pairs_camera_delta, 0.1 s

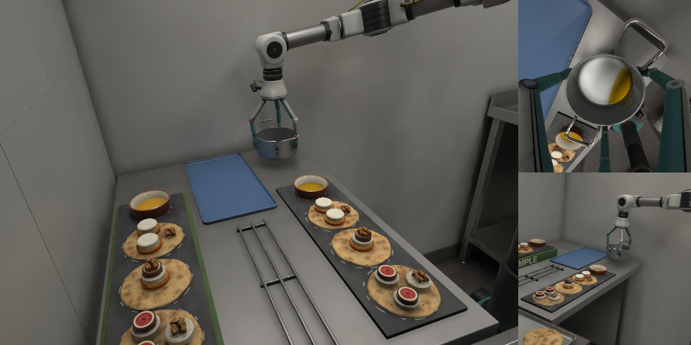R 57 -104 1127, 7 89 44, 94 -21 27, 130, tips 0 -70 199, 62 36 200, -62 37 200. Base. Camera 499, -7 -89 -45

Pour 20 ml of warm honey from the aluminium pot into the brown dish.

position x=+2 y=+25 z=+19 rotation rx=+0.6 ry=+0.5 rz=+0.1 grip=-15 thumb thumb_x=+0 thumb_y=+23 thumb_z=+0 index index_x=-26 index_y=-20 index_z=+0 middle middle_x=+26 middle_y=-21 middle_z=+0 | base forward=+0 left=+0 turn_left=+0.0
